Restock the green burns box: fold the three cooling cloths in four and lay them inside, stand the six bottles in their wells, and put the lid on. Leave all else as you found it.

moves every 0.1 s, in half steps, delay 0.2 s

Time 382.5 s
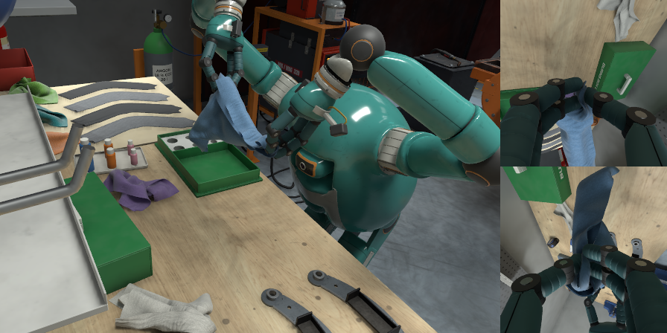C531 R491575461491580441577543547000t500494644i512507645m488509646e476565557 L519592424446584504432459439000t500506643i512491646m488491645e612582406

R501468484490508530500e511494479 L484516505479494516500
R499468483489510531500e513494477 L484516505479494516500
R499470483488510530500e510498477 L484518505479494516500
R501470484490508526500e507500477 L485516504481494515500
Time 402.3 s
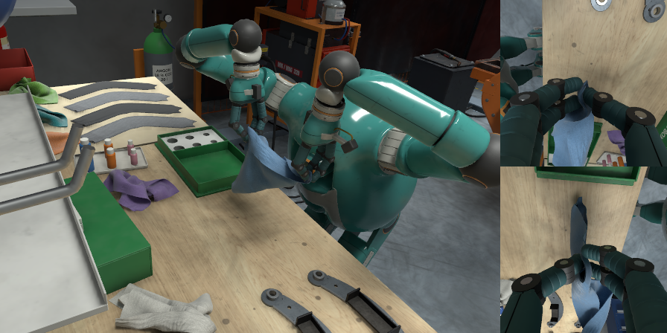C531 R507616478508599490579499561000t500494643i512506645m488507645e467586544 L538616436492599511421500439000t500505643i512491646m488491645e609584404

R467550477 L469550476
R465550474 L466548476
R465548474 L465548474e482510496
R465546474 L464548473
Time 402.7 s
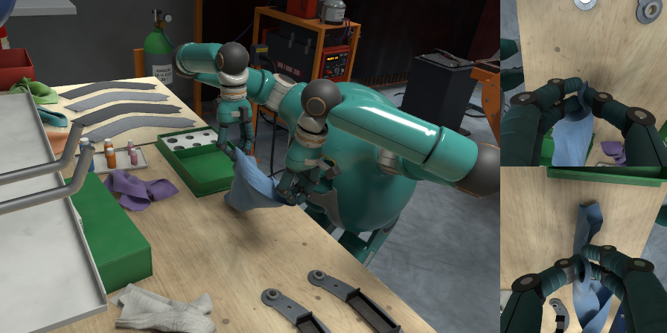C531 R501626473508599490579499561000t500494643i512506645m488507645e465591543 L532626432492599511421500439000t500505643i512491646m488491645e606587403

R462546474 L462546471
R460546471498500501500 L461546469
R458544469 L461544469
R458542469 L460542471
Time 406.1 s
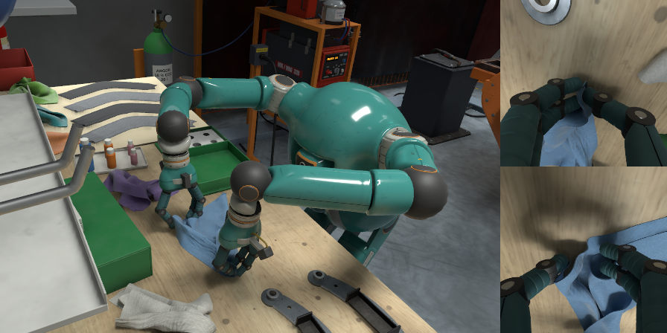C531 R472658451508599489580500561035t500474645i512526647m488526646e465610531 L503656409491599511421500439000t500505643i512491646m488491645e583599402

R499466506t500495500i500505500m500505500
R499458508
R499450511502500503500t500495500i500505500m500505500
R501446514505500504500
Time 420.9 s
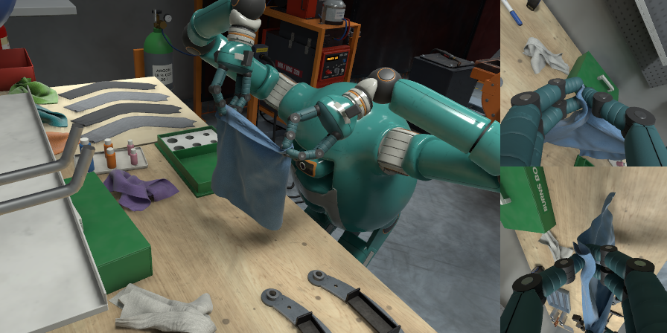C531 R495592467484591461576536553000t500494644i512507646m488508646e472574548 L527592426420543459442429539000t500505643i512491646m488493645e631588407

R535500529508498491500 L534498527514498476500
R535502529509500493500 L532500528515498473500
R531504527509500493500 L530500525515498473500
R528504524508498491500 L527502522516498472500
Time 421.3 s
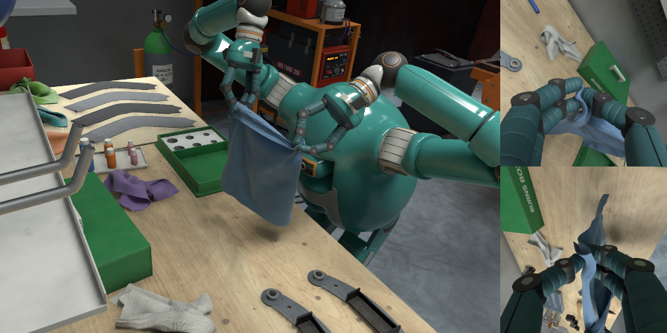C531 R502592473489593465578530555000t500494644i512507646m488508646e472573549 L533592431427557462432435533000t500505643i512491646m488493645e628585407

R523504520510498490500 L522504518516498472500
R518506517510500490500 L517504515515498473500
R514508515508500491500 L513506510514498472500
R511508511508498491500 L509506508514498472500
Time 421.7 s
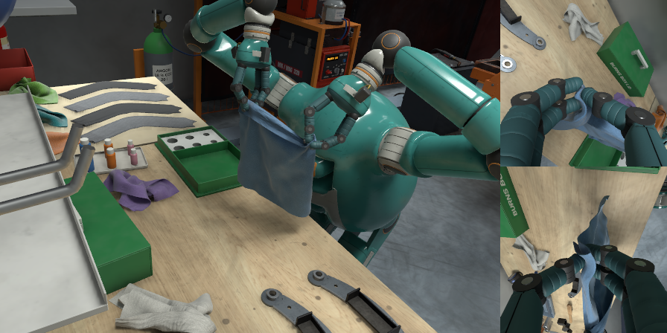C531 R508593478494596471579522557000t500494644i512507646m488508646e473573549 L539593437441574469420446525000t500505643i512491646m488493645e623581408

R506510508508498491500 L505508504515498473500
R502514503508500491500 L501512502514498476500
R499526498508500494500 L498526497511498481500e487498500
R494540495506500498500 L492540493507500487500
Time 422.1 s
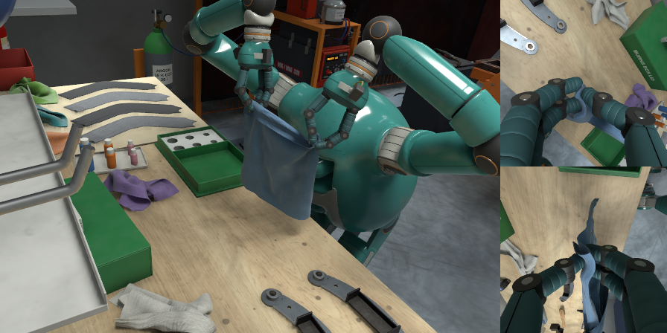C531 R510595481500597477579514559000t500494644i512507646m488508646e472574548 L542595439457588478410461519000t500505643i512491646m488493645e616578408

R488552491506500501500 L489552489504500489500
R484558489506500501500 L485560487503500490500
R481558489 L481556485504500492500
R480552488503500500500 L481552485502500493500
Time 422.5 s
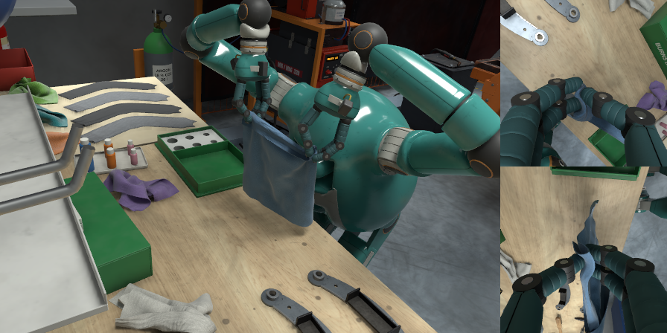C531 R509602479502598481580509559000t500494644i512507646m488508646e470578547 L541602438468593484406470516000t500505643i512491646m488493645e613580407

R479546486 L479546483502500496500
R478544484503500500500 L478546482502500496500
R477542483 L477544480504500495500
R472544481e493516498 L474544480502500493500
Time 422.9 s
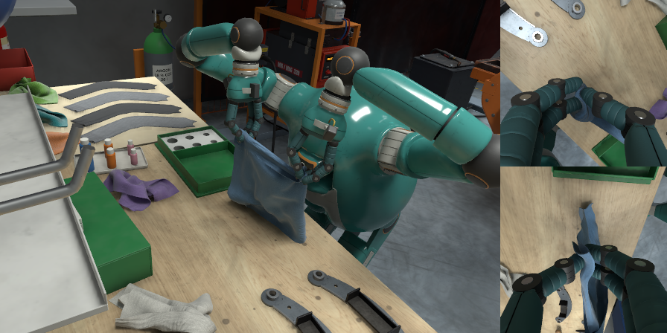C531 R505614476502599483580508560000t500494644i512507646m488508646e467584546 L537614435473595486404475515000t500505643i512491646m488493645e611583405

R470544480503500500500e494518495 L472544476501500494500
R470542480 L470542475502500496500
R468540479 L469540473502500496500m500505498e480508498
R466540476503500500500 L468540475502500496500
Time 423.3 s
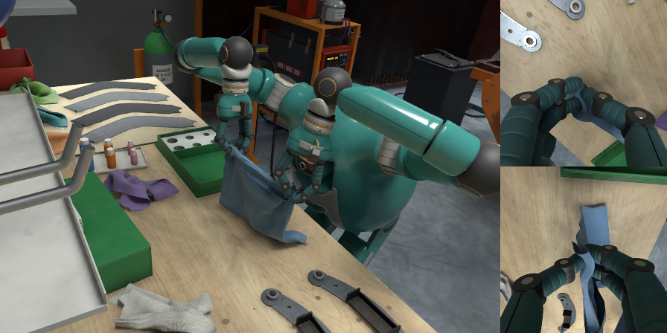C531 R499623472502599485580507560000t500494644i512507646m488508646e466588544 L531623431477597488403479515000t500505643i512491646m488493645e608586403

R466540476 L466540473501500494500
R464540477 L466542473502500493500
R463538475501500502500 L465540471502500496500t500492496
R462538474503500500500 L465538471502500496500
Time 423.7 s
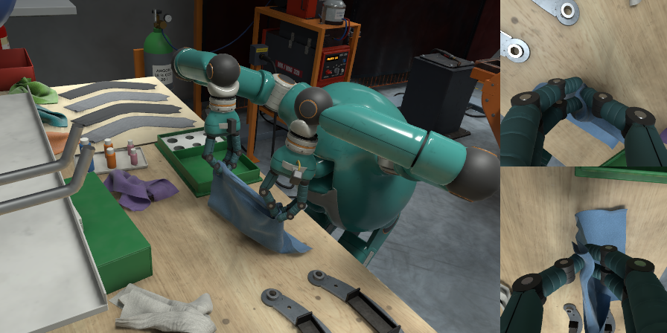C531 R493631467502599487580506560000t500494644i512507646m488508646e465593542 L524631426481598490403483514000t500505643i512491646m488493645e602589402

R462538474 L464538470502500496500
R462538474501500502500 L464538470501500494500
R462538474501500502500 L464538470501500494500
R462536474503500500500 L464538470501500494500
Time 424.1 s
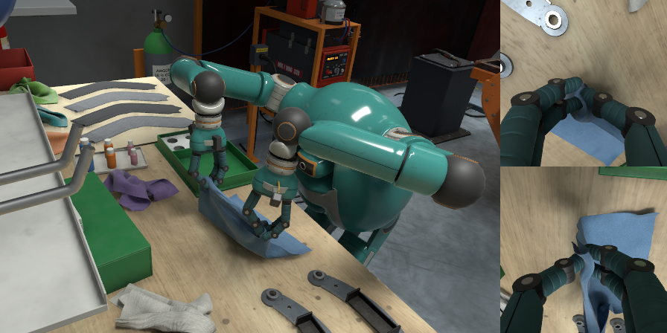C531 R484640460502599488580505560000t500494644i512507646m488508646e464599537 L516641419486599493402487514000t500505643i512491646m488493645e594593402

R462536474 L464538470502498496500
R459536473501500502500 L464536470502498496500e466510506
R462536474501500502500 L465536469501500494500
R463536475504500502500 L465534471501500494500
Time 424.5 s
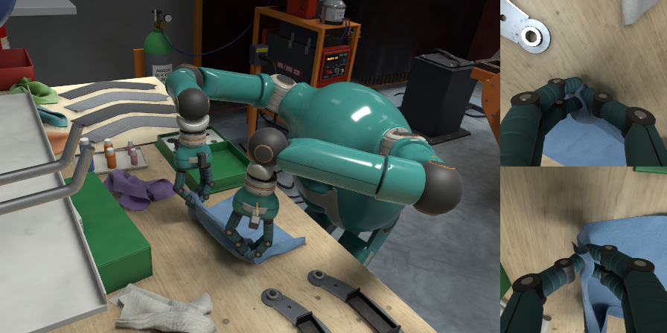C531 R477647455502599490580504560000t500494644i512507646m488508646e465602534 L509647414489599495401490513000t500505643i512491646m488493645e588597402

R464532477507500502500 L469532473504500492500
R468528479510500503500 L472528474504500489500
R474522482512500503500 L477522477503500490500
R480514488510500503500 L482516483502500493500
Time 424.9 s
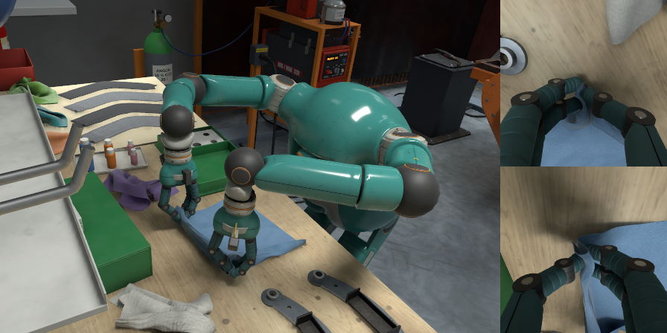C531 R470654449502600493580503560000t500494644i512507646m488508646e468606528 L501655408495600498401495513000t500505643i512491646m488493645e579600404

R488506494 L493510491501500494500
R494504499
R497502502501500502500
hold
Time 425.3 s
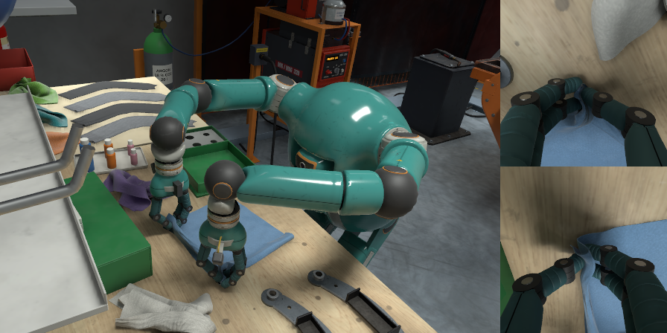C531 R466657446501600499579500561000t500494644i512507646m488508646e472608521 L497658405501600501401501513000t500505643i512491646m488493645e572602406

hold
R500500500500500500500 L500500500500500500500
hold
hold
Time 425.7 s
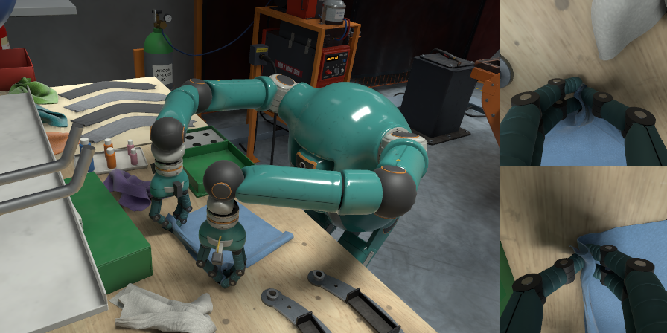C531 R466658446501600500579500561000t500493644i512507646m488508646e472608521 L497658406501600501401501513000t500505643i512491646m488493645e571602406

hold
R500500500 L500500500
hold
hold
hold
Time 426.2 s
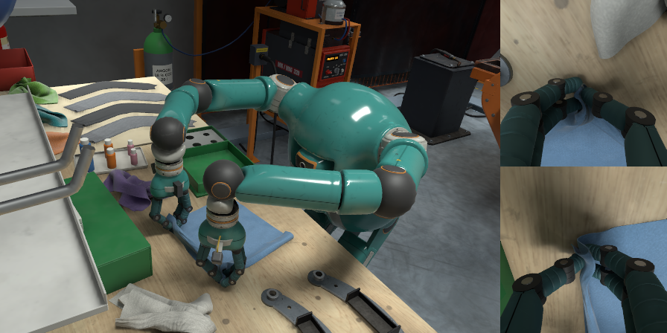C531 R466657446501600500579500561000t500494644i512507646m488508646e473608521 L497658406501600501401501513000t500505643i512491646m488493645e571602406

hold
R498502501t500506497i500495498m500494497 L502502496t500494498i500507497m500504499
R497502502t500501499i500499499m500498499 L502502493t500499500i500503498m500500501
Rt500496501i500503501m500502500 L502502493498500501500t500505502i500499500m500497502
R497502502501502502500t500495501i500504501m500503501 Lt500506502i500499500m500496502
Rt500495501i500504501 Lt500506502i500499500m500496501
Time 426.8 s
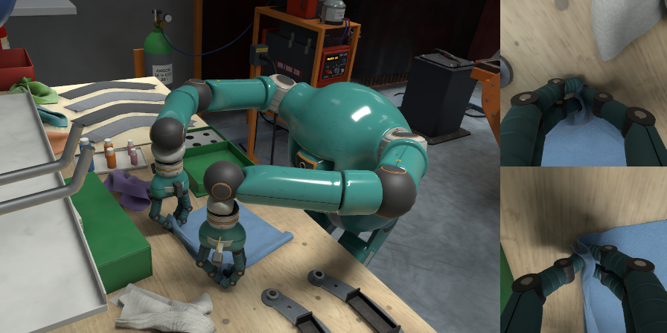C531 R466658446501600500579500561000t500493644i512507646m488508646e472608521 L497658405501600501401501513000t500506644i512490647m488493645e571602406

R502500499500500500500m500503500 Lt500505501i500499500
Rt500496500i500504500m500504500 Lt500504500i500497500m500496500
Ri500503500
hold
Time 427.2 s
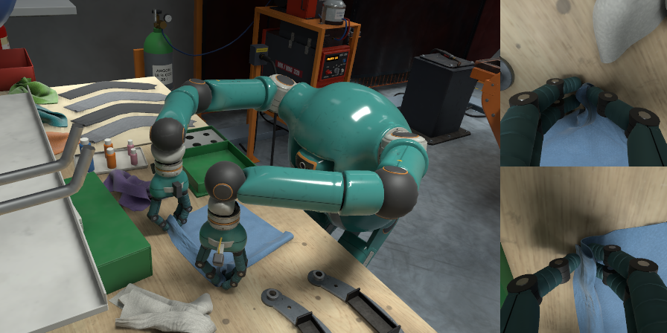C531 R466658447500600500580500560007t500487646i512512647m488512647e472608521 L498658405501600500401500513008t500513646i512489647m488489647e572602406

Ri500502500m500502500 Lt500501500i500498500m500498500
Rt500497500i500503500m500503500 Lt500503500i500496500m500497500
Li500497500
L500502500
Rt500498500i500502500m500502500 Lt500502500i500498500m500498500
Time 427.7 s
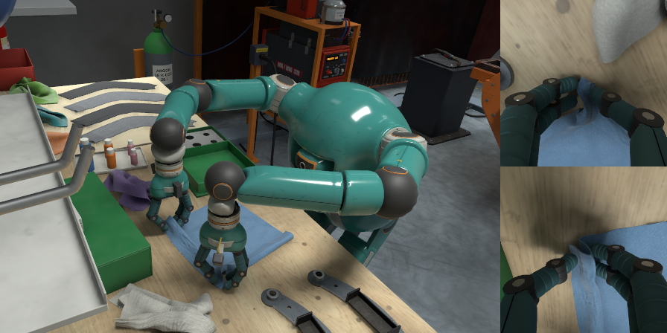C531 R466658447500600500580500560014t500484645i512515647m488515647e472608521 L498658405500600500401500513014t500516645i512485647m488485647e572602406

Rt500497500i500503500m500503500 Lt500503500i500497500m500496500
Ri500503500m500503500 Li500497500m500497500
hold
Rt500499500i500502500m500502500 Lt500502500i500498500m500498500
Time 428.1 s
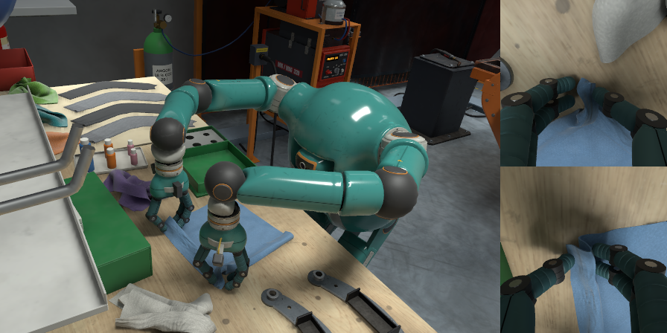C531 R466658447500600500580500560020t500481645i512518647m488518647e472608521 L498658405500600500401500513020t500519645i512482647m488482647e572602406

R500502500t500497500i500503500m500503500 Lt500503500i500497500m500497500
Ri500503500m500503500 Lt500503500i500497500m500497500
hold
hold
Rt500496500i500503500m500503500 Lt500503500i500496500m500497500
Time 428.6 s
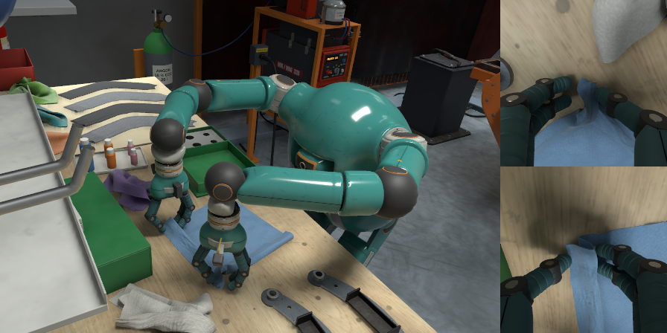C531 R466658447500600500580500560028t500477645i512522647m488522647e472608521 L498658405500600500401500513028t500523645i512478647m488478647e572602406

Ri500503500m500503500 Lt500503500i500497500m500497500
Rt500497500
hold
Rt500497500i500504500m500504500 L500502500t500504500i500497500m500496500
hold
Lt500503500i500497500
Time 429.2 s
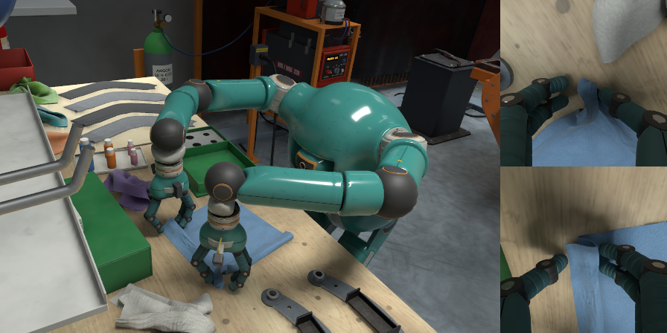C531 R466658447500600500580500560034t500474645i512525647m488525647e472608521 L498658405500600500401500513033t500526645i512475647m488475647e572602406

hold
hold
R500488500t500499500i500501500m500501500 L500486500500498500500t500501500i500499500m500499500
R501474502t500497500i500503500m500503500 L501472502500496500500t500503500i500497500m500497500
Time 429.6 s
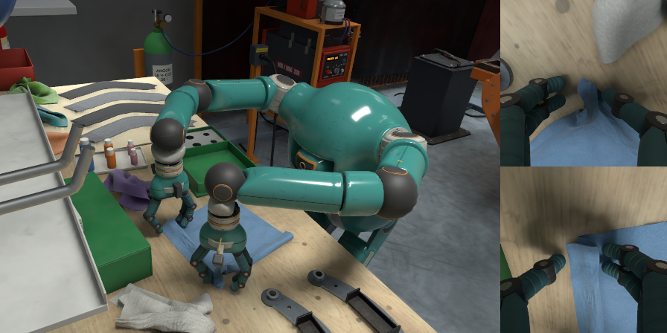C531 R466658447500600500580500560040t500471645i512528647m488528647e472608521 L498659405500600500401500513040t500529646i512472647m488472647e572602406

R504458505 L504456505500494500500
R503450508t500496500i500503500m500503500 L506446505500492500500t500503500i500496500m500497500
R505444509t500497500i500503500m500503500 L508440507500488500500t500503500i500496500m500497500
R510444513t500497500i500503500m500503500 L512442509500482500500t500503500m500497500
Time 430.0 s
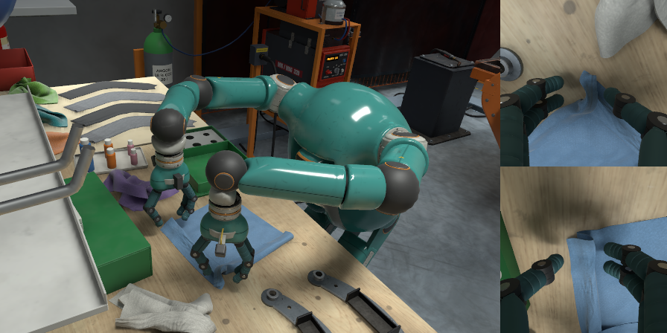C531 R466650447500600500580500560045t500468646i512531647m488531647e473604521 L498650406500600500400500509046t500532646i512469647m488469647e572599406

R512446516 L515444509500478500500
R513448517t500498500i500503500m500502500 L519448511500474500500t500502500i500498500m500497500
R517450522i500502500m500502500 L523450513500472500500m500498500
R520454525t500498500i500502500m500502500 L527452512500472500500t500502500i500498500m500498500
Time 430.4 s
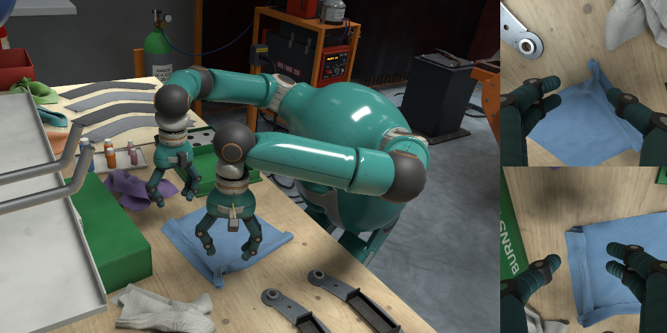C531 R468639450500600500580500560050t500466645i512533647m488533647e473599523 L501639407500600500400500495051t500534645i512467647m488467647e574594407

R520454530 L531454514500472500500
R523458533t500498500i500502500m500502500e496462531 L535456516499472498500t500502500i500498500m500498500
R524460537e496460534 L541458517499472498500
R528462539t500498500i500502500m500502500e495466536 L545462518500474500500t500502500i500498500m500498500
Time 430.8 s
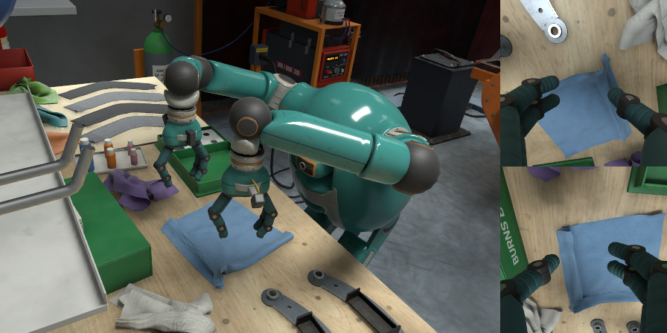C531 R473629456500600500580500561054t500464645i512535647m488535647e472593527 L507629410500600500403500474054t500536645i512465647m488465647e579589407

R530466542e494472538 L546466517500472500500
R532468544t500498500m500502500e495472539 L549470520502472499500t500502500i500498500m500498500
R530474545i500501500e497472538 L549476520502476499500
R529480541i500501500e499470538 L546480517500478500500e542484498
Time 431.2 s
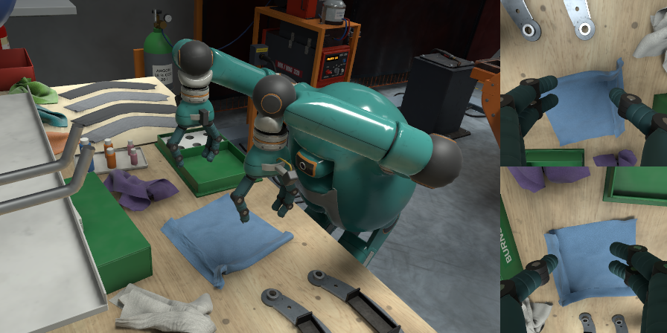C531 R480620467499600500580501561057t500462645i512537647m488537647e470584538 L519620415500600500412500452058t500538645i512463647m488463647e589584406

R523488533e500478530 L537486515500482500500
R517492525i500501500 L526492510502488499500
R508498514 L514498505502494499500
R502498503
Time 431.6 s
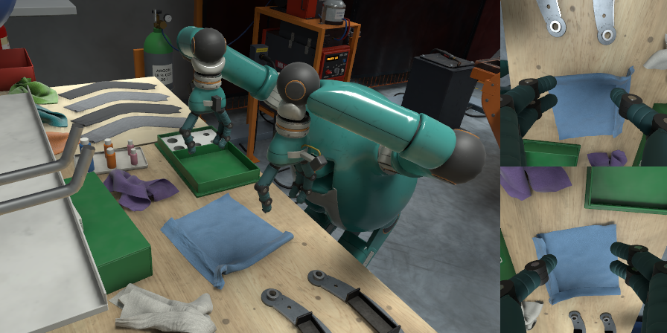C531 R484617474499600499580501561059t500461645i512537647m488538647e470579544 L526617418500600500419500441059t500539645i512462647m488462647e595582406

hold
hold
R507506502t500501500i500499500 L503508510t500499500m500501500
R512514506502498499500m500499500 L506516524500498500500
R519524511t500504500i500497500m500497500 L510524535500496500500t500496500i500503500m500503500
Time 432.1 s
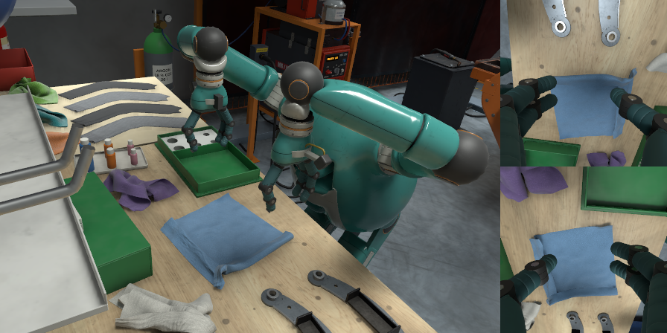C531 R485617475500600500580500561059t500461645i512538647m488538647e470579545 L527617419500600500420500440059t500539645i512462647m488462647e597583406

R524532512499496498500t500503500i500497500 L513532546500496500500t500497500m500503500
R527540512499494498500t500503500 L515542552500494500500t500497500
R530546512500494500500t500506499i500495499m500495499 L514548555500494500500t500493499i500506499m500506499
R527550512500494500500t500501500i500499500m500499500 L514552550502494499500t500499500i500501500m500501500
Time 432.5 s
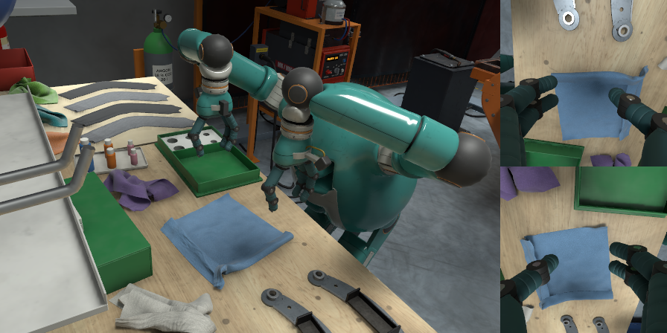C531 R489622477500600500578500562055t500464645i512536647m488536647e468581547 L529622426500600500422500438055t500536645i512464647m488464647e598583405

R523552510502494499500t500504499i500496499m500496499 L514554547502494499500t500495499i500504499m500504499
R522556508502494499500t500502500i500497500m500497500 L513556543500494500500t500498500i500503500m500503500e499502498
R521558507i500498500m500498500 L512556539t500497500i500502500m500502500
R519560505499496498500t500506500i500496500m500496500 L513558536501496502500t500494499i500505499m500505499
